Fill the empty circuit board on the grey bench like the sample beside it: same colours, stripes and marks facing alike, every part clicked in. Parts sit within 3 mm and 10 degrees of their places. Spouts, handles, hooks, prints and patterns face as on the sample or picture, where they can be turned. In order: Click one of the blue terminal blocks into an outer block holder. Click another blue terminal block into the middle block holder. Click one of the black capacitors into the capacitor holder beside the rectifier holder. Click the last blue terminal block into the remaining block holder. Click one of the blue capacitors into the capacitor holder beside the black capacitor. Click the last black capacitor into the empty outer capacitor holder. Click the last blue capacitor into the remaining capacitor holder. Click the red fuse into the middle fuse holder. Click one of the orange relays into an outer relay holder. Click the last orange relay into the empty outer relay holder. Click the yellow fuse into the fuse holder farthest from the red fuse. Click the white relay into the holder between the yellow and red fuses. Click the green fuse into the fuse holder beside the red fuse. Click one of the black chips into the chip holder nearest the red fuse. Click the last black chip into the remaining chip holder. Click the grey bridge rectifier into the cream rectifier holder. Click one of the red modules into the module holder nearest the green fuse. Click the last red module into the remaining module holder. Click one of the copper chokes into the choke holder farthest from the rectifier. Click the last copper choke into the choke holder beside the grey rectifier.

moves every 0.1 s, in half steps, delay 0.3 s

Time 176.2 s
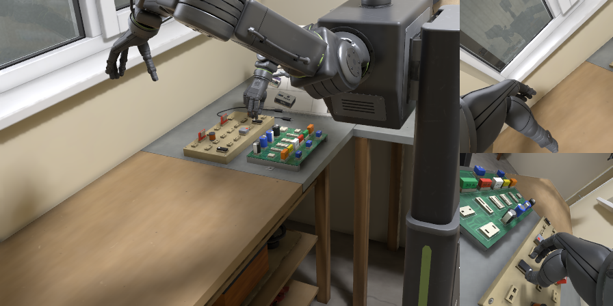C527 R510687692489599506449500414022t512522604i520557605m505557606r491534555l482533550e576612669 L444598549500600500586500450080t513510603i518411604m503410605r489410602l476412586e494547468

R501518498
hold
hold
hold
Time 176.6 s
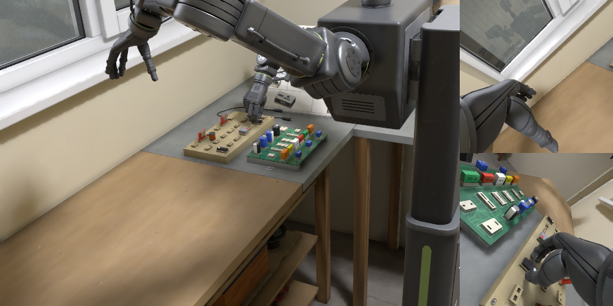C527 R510691692489599505450499413022t512522604i520557605m505557606r491534555l482533550e573615667 L444598549500600500586500450080t513510603i518411604m503410605r489410602l476412586e494547468

hold
Rt500504500i500497500m500496500
Rt500505500i500495500m500494500
Rt500505500m500494500
Rt500505500i500495500m500494500
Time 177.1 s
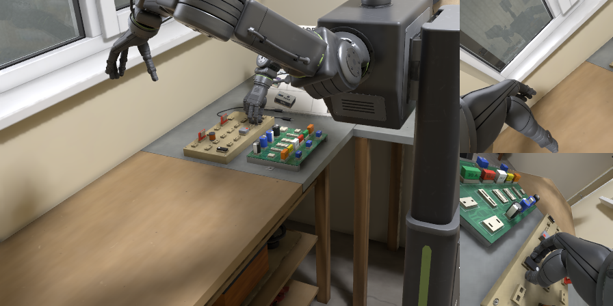C527 R510692692489599505450499413022t512522604i520557605m505557606r491534555l482533550e572616666 L444598549500600500586500450080t513510603i518411604m503410605r489410602l476412586e494547468

Rt500499500i500495500m500499499
Rt500504498i500498499m500497498
Rt501508498i499497499m500496498r500500497l500500498
Rt501508498
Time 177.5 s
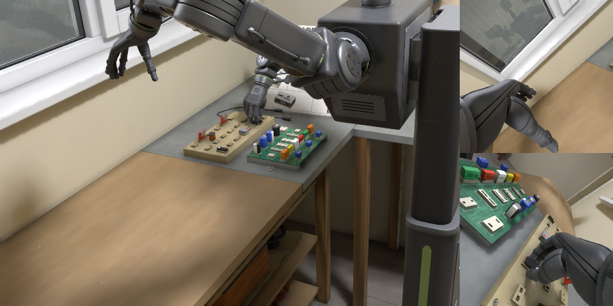C527 R509692691489599506450499413014t512526605i520553606m506552606r491534555l482533550e572616666 L444598549500600500586500450080t513510603i518411604m503410605r489410602l476412586e494547468

R503496500l501500498
R504484498i500496499r500500498l501500498
R504466498500504500500r500500498
R508448489502526501500m499496499r500500498l500500498e569448538
R516440477500554500500
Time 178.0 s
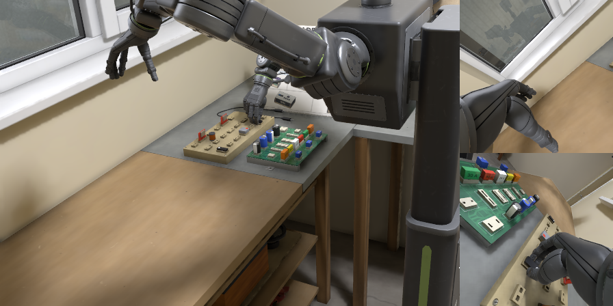C527 R509692692489599506450500413011t513528604i520552606m506551605r492534553l482533548e572616666 L444598549500600500586500450080t513510603i518411604m503410605r489410602l476412586e494547468

R524450463500582500500
R529466455499598502500t500505499r500501499l500501499
R525480454498594503500
R521488459498582503500e556446510
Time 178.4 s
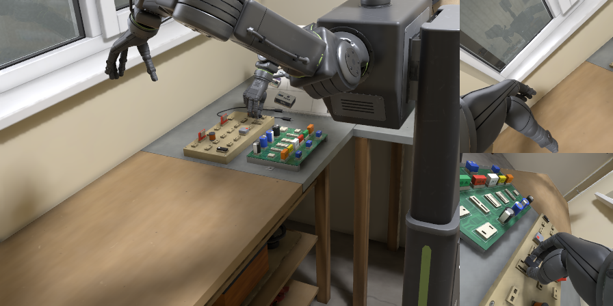C527 R510686691491599508441501419010t513528604i520551605m505550606r492534551l482533546e581609671 L444598549500600500586500450080t513510603i518411604m503410605r489410602l476412586e494547468

R516494463498572503500
R516496467498564503500e507448505
R515498469496560502500e516472501
R515496469496556502500e523504499
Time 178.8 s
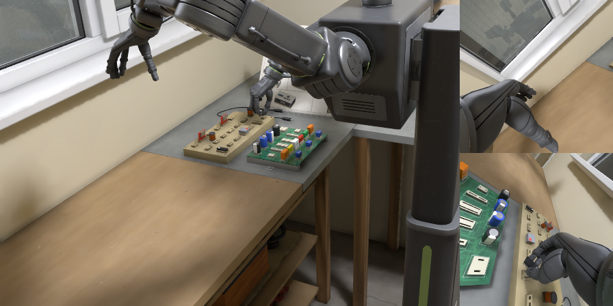C527 R514682685496599512409502458010t513528604i520551605m505550606r492535550l482534545e597600674 L444598549500600500586500450080t513510603i518411604m503410605r489410602l476412586e494547468

R514498473498556503500e537530496
R514496476500560503500
R518496471502578501500
R521496466502596501500
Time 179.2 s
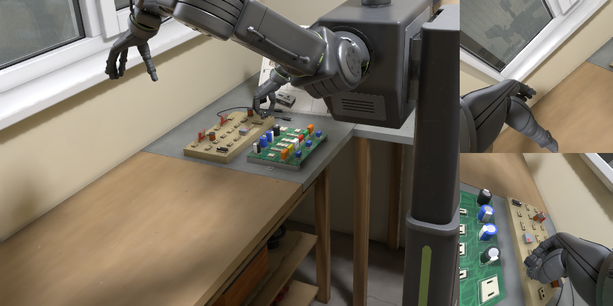C527 R517682680500599512400501490010t513528604i520551605m505550606r492535550l482534545e600594675 L444599549500600500586500450080t513510603i518411604m503410605r489410602l476412586e494547468

R523494460502610504500
R524494458504616505500
R526494455503618502500e442534496
R526498452502614501500e415514496
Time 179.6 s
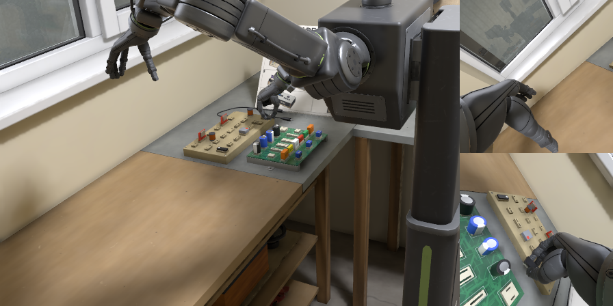C527 R520682675505599510404502528010t513528604i520551605m505550606r492535550l482534545e605600674 L444598549500600500586500450080t513510603i518411604m503410605r489410602l476412586e494547468

R521500456500598500500e384464499
R518500467501580498500t499506499i499497499r500501499l500500499e370424497
R519498477502566497500e370408490
R520496485502564497500e379412481
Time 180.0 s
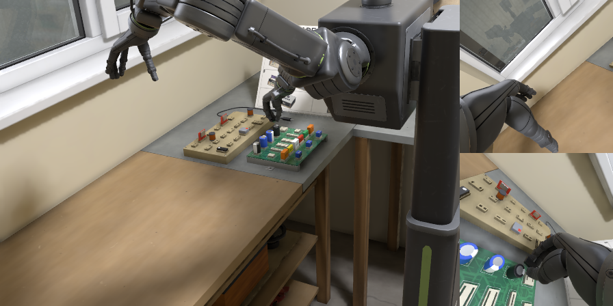C527 R524682668509599506439501580010t513528604i520551605m505550606r492535550l482534545e598605673 L444598549500600500586500450080t513510603i518411604m503410605r489410602l476412586e494547468

R525502481502578497500e378426466 Le499500502
R528508473502594497500e376440455
R531520466502606497500e387470453
R528530463502606497500e410498457 Le498500503
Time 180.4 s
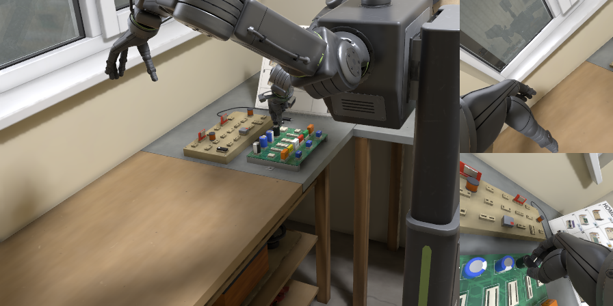C527 R526682662510599502476501597010t512528605i519550605m505550606r492535549l482534544e579594673 L444599549500600500586500450080t513510603i518411604m503410605r489410602l476412586e494547468

R523540470502584497500e439520469
R517544480501556498500
R510532490501530498500
hold
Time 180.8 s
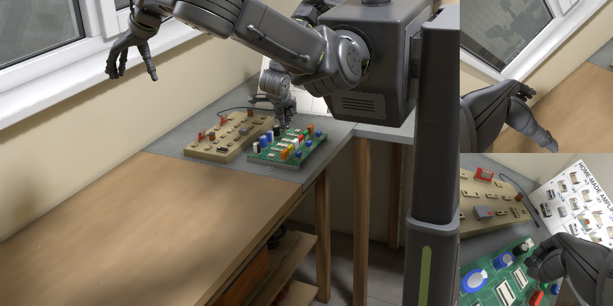C527 R530685658511599497527500596010t512528605i519550605m505550606r492536549l482534544e562588667 L444598549500600500586500450080t513510603i518411604m503410605r489410602l476412586e494546468

hold
hold
hold
R500502500500498500500
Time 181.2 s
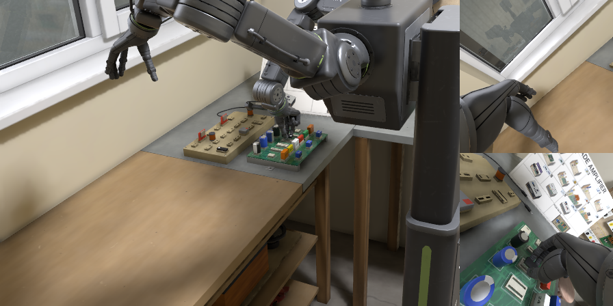C527 R532691655510599495550499586010t512528605i519550605m505550606r492536549l482534544e558592664 L444598549500600500586500450080t513510603i518411604m503410605r489410602l476412586e494547468

R500504500500494500500
R500508500
R500510500
R500510500
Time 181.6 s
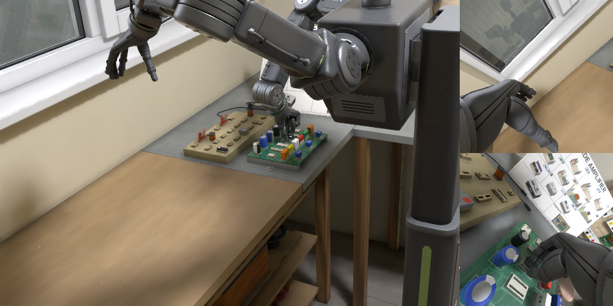C527 R532691655511599495550499586010t512528605i519550605m505550606r492536549l482534544e557592664 L444598549500600500586500450080t513510603i518411604m503410605r489410602l476412586e494547468

R503510500
hold
hold
Rt500507497m501498500
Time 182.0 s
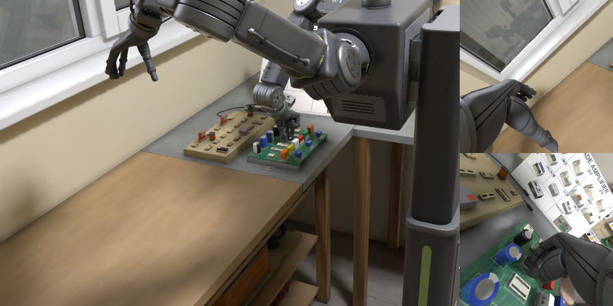C527 R532693655511599495548499588010t512528605i519550605m505550605r492536549l482534544e557593663 L444598549500600500586500450080t513510603i518411604m503410605r489410602l476412586e494547468

hold
hold
hold
R500504500t500505499i500498499m500499500
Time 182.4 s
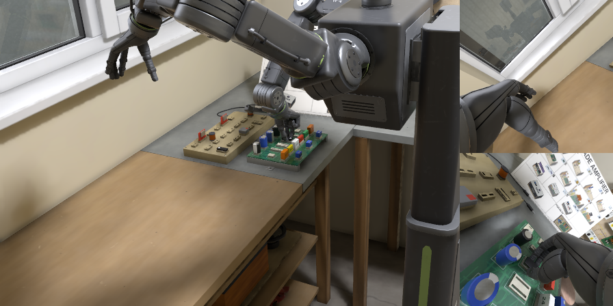C527 R532693655511599495548499588009t512528604i519550605m505549605r492536549l482534544e557594663 L444598549500600500586500450080t513510603i518411604m503410605r489410602l476412586e494547468

Rt500502500i500499500
Rt500499500i500501500m500501500
Rt500499500i500502500m500502500
R501496498t500498500i500503500m500503501
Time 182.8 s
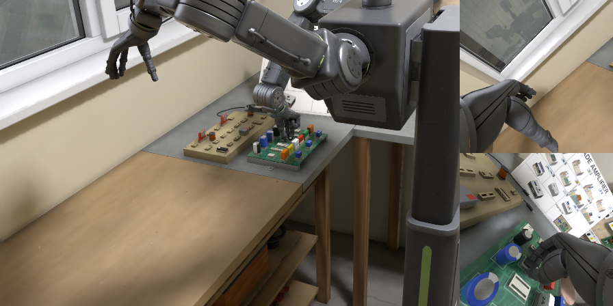C527 R532693655511599495548499588010t512527604i519550605m506549604r492536549l482534544e557594663 L444598549500600500586500450080t513510603i518411604m503410605r489410602l476412586e494547468

R503486500499500502500m500503501
R504480498504500512500i500502500m500503501
R505478496510500521500m500502500r500500501l500500501
R506484495510500521500i500501500m500502500
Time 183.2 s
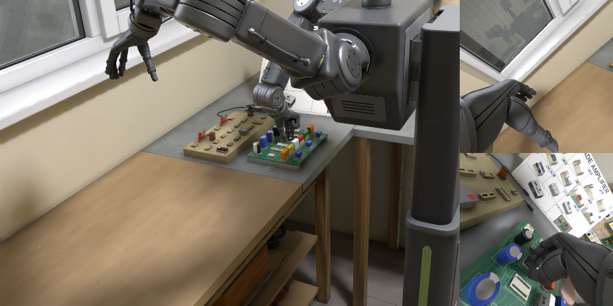C527 R532693655511599495548499588014t512525604i519552605m506551605r492536549l482534544e557594663 L444598549500600500586500450080t513510603i518411604m503410605r489410602l476412586e494547468

R505490496507500515500r500500502l501498503e516502509
Rt501499500r500498503l501498503e508502506
Rr500498503 Le496498502
Rr500499504
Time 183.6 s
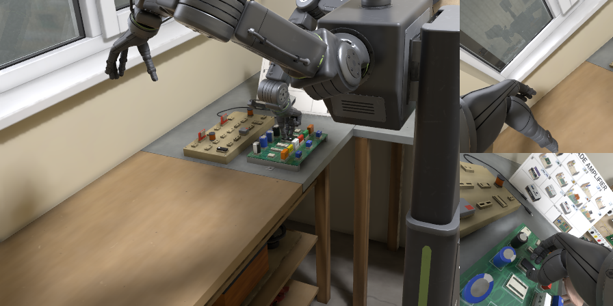C527 R532690655502600499548500588016t512525604i519554605m506554605r492535550l482534545e559592665 L444598549500600500586500450080t513510603i518411604m503410605r489410602l476412586e494547468

Rr500500502l500500501
Rr500500502l500500501
Rt500503500i500499500m500498500l500501502
Rt500505500i500496500m500496500
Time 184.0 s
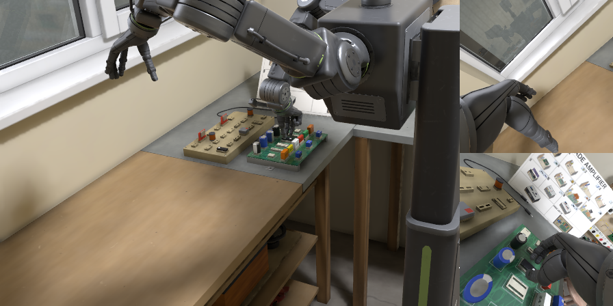C527 R532690655500600500548500588018t513524604i519554605m506554605r492534554l482532548e560591665 L444598549500600500586500450080t513510603i518411604m503410605r489410602l476412586e494547468

Rm500496500
Rt500505500i500496500m500495500
Rt500504500i500496500m500495500
Rt500504500i500496500m500495500
Rt500504500i500496500m500495500
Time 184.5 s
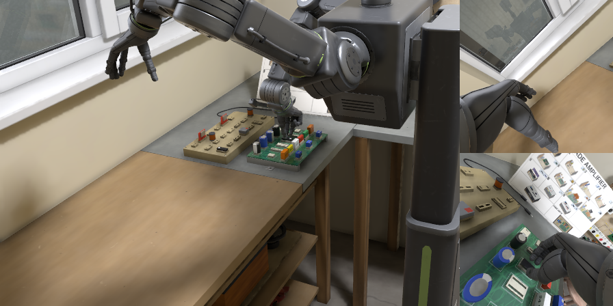C527 R532690655500600500548500588011t513528604i519551605m506551605r492534555l482533550e560591665 L444598549500600500586500450080t513510603i518411604m503410605r489410602l476412586e494547468

Rt500504500i500496500m500495500
Rt500505500i500496500
R503508500t500503499i500499499m500498499e502512501
R503518500t501513495i499494498m499494497r500500499l500500499e502522501 Le498500503
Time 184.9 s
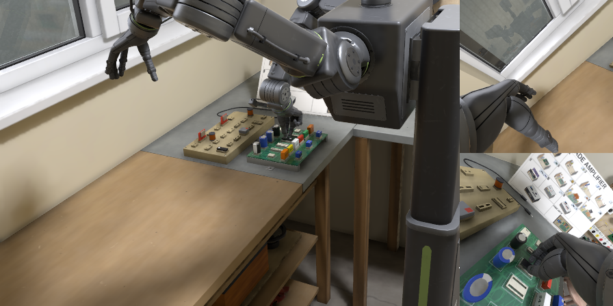C527 R532690654500600500548500588001t513532605i520547605m506545605r492534555l482533550e560591665 L444598549500600500586500450080t513510603i518411604m503410605r489410602l476412586e494547468

R503524500t501516493i498493497m499492496r500500497l501500498e503528500
R500524500t500505498i500497499m499497499
R502528501t501508497i499496499m500497499l501500498
R502532501t501510497m499496499r500500498l500500498
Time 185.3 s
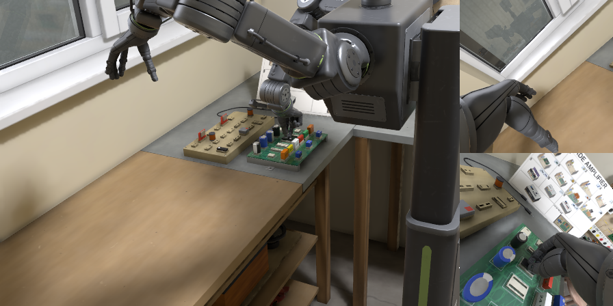C527 R532691654500600500548500588000t513536604i520544605m506542605r492534555l482533550e560593665 L444599549500600500586500450080t513510603i518411604m503410605r489410602l476412586e494548468

Rt501511496i499495498m500496498r500501498
R500528500t501512495i499495498l500501499
R501514498t501508497i500497499m500498499
R502500501
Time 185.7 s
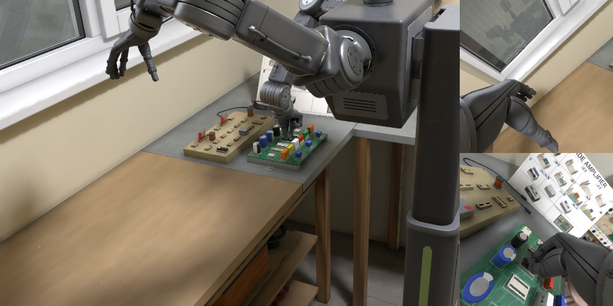C527 R532691655500600501548499587000t513536604i519543605m505540604r492534552l483533547e560594665 L444598548500600500586500450080t513510603i518411604m503410605r489410602l476412586e494546468

R502496501t500509497i499496499m499497499r500500501e496488499
Rt500511496m499496498e496492499 Le503502500
R501496498t501508497i499498499m500497498
Rm500498499
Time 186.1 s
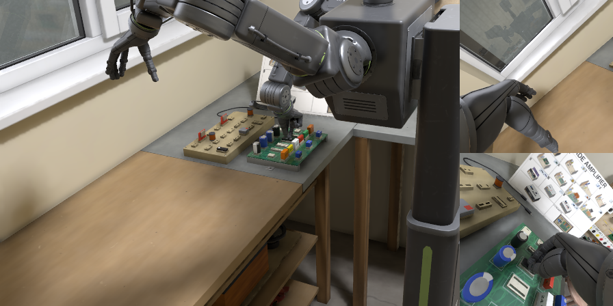C527 R532691655500600501548499587000t513536604i520543605m505540605r492534551l482534546e561594665 L444599549500600500586500450080t513510603i518411604m503410605r489410602l476412586e493546468

Rt501508497i499497498m500497498l500499501
Rt500509497i499496498
R503498500
R500486500500498500500t500503498i500500499m500501499r500500501
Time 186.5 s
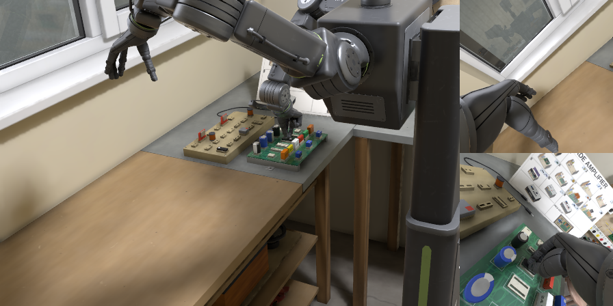C527 R532691655500600500548500588000t513537604i520543605m505541605r492534552l482534546e560593665 L443598549500600500587500450080t513510603i518411604m503410605r489410602l476412586e494547468

R497470500497492500500t500493500i501508501m500510501r500500502l500500501e502474504
R483456496492468501500t499485501i501512501m500513501r500499503l500500502e509458504
R467450492486438502500t499485501i501511501m500513501l500500502e517446507
R452458488479414502500i500507500m500509500e523450509
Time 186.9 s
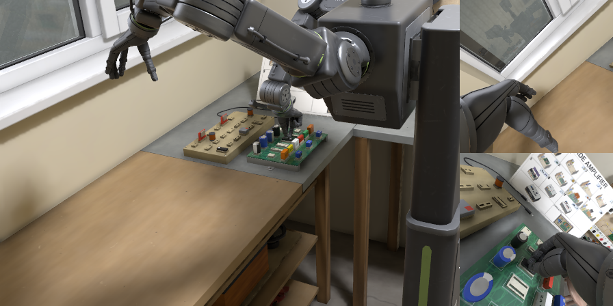C527 R532690654500600500548500588000t513537604i520544605m505541604r492534552l482533547e560593666 L444598549500600500586500450080t513510603i518411604m503410605r489410602l476412586e494547468

R443470487476398500500l500500501e539472517
R439482486478392497500e555508526
R436492487480388493500e563538529
R438496488486388492500e556550525 Le497504500
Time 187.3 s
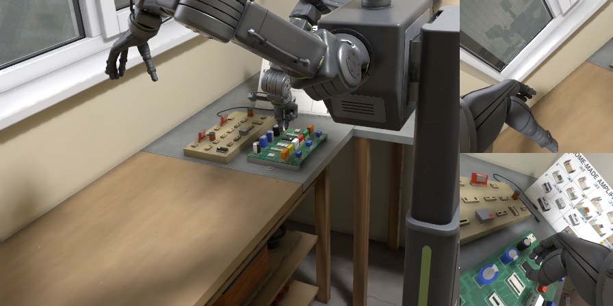C527 R527683653500600493524506597020t512523605i521556606m505555605r492533555l482533549e563585667 L444598549500600500586500450080t513510603i518411604m503410605r489410602l476412586e494548468

R436498487489388492500e543550515
R437498485493388493500e526540508
R435500484496388495500e504530501
R437500483500388497500e492514497
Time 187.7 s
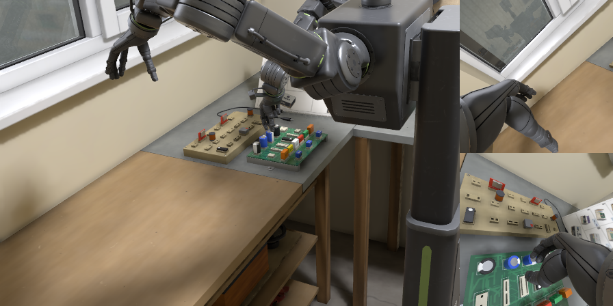C527 R517681651511598484466519592023t512521604i520557605m505558605r492533555l482533550e571588670 L444598549500600500586500450080t513510603i518411604m503410605r489410602l476412586e494547468

R438500481503388500500e479504492
R438498481504388505500e479504492
R438498481505388511500e477502491
R441500480504386515500e475508490
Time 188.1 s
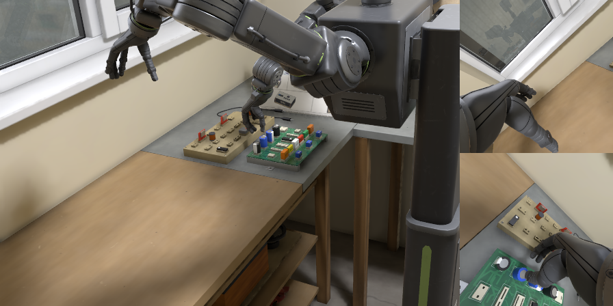C527 R508681649523597492420524555023t512521604i520557605m505558605r492533555l482533550e573593671 L444599549500600500586500450080t513510603i518411604m503410605r489410602l476412586e494547468

R442500482502386518500e480510491
R444500483498390520500e478516490
R444500485496394524500e487542491
R445506488493396524500e492574487
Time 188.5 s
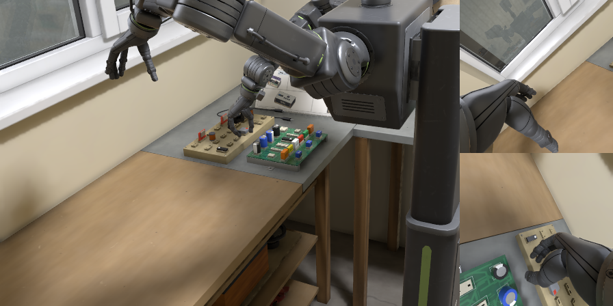C527 R498681646521597508402521499023t512521604i520557605m505558605r492533555l482533550e569593670 L444598549500600500586500450080t513510603i518411604m503410605r489410602l476412586e494547467

R445512488488396524500
R456520489486412520500
R471526489486434517500
R484522491
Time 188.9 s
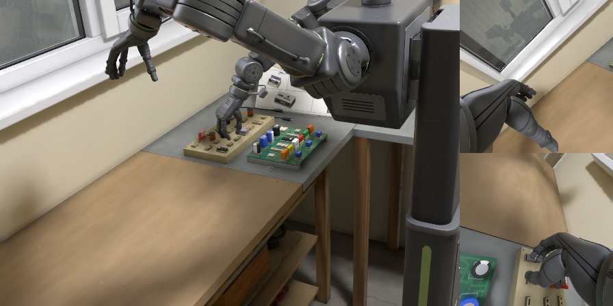C527 R488682644504599514418511444023t512521604i520557605m505558605r492533555l482533550e567598668 L444599549500600500586500450080t513510603i518411604m503410605r489410602l476412586e494547467

R493514495495480507500
hold
hold
hold
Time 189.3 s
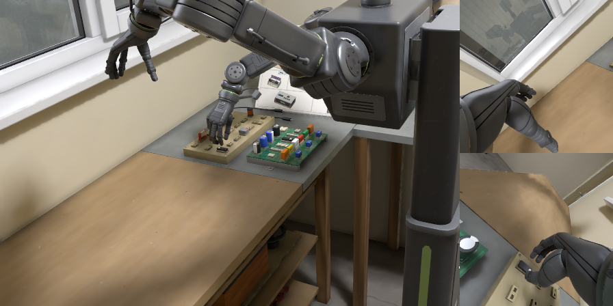C527 R481685643491599506447501416023t512521604i520557605m505558605r492533555l482533550e564611664 L444598549500600500586500450080t513510603i518411604m503410605r489410602l476412586e494547467

hold
R503506500
R503514500
R503522500
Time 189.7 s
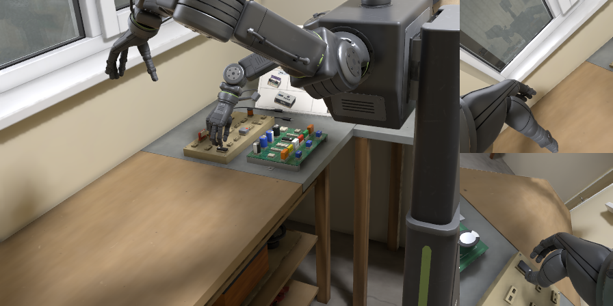C527 R481686642490599505450499414023t512521604i520557605m505558605r492533555l482533550e563613663 L444598549500600500586500450080t513510603i518411604m503410605r489410602l476412586e494547467

R503526500
R503524500
R502518501
R502512501
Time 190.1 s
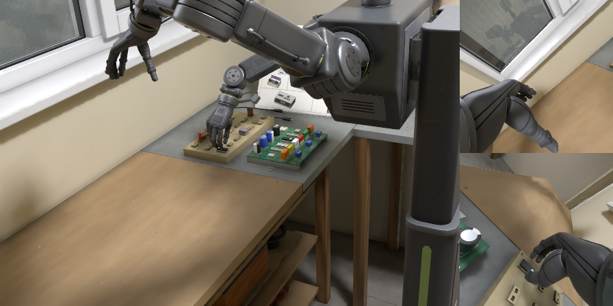C527 R481689642490599506450500414023t512521604i520557605m505558605r492533555l482533550e563614663 L444598549500600500586500450080t513510603i518411604m503410605r489410602l476412586e494547467

hold
hold
hold
Rt500503500i499497500m500498500
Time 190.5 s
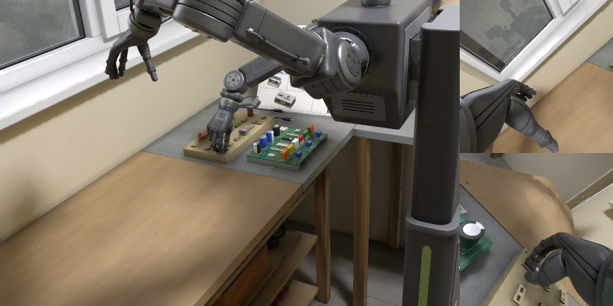C527 R481692643490599506450500414023t512521604i520557605m505558605r492533555l482533550e562616661 L444598549500600500586500450080t513510603i518411604m503410605r489410602l476412586e494547467

Rt500506500i500495500m500495500
Ri500495500
Rt500505500i500494500m500495500
Rt500505500i500499500m500495500
Rt500499500m500495500
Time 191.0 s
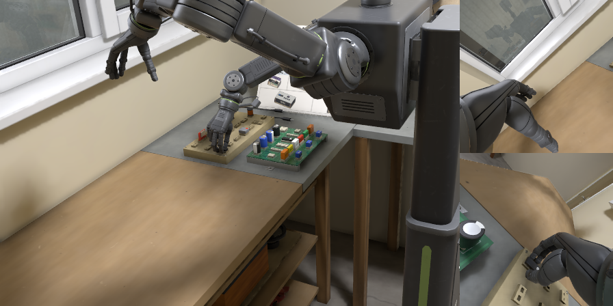C527 R481692643490599506450500414017t512525605i520554606m505555605r492533555l482533550e562616661 L444598549500600500586500450080t513510603i518411604m503410605r489410602l476412586e494547467

Rt500503499i499496499m500499500
R503500500t501508497i499493498m500498498r500501499l500500499
R503498500r500500498l501500498
R503486500t501507498r500500497
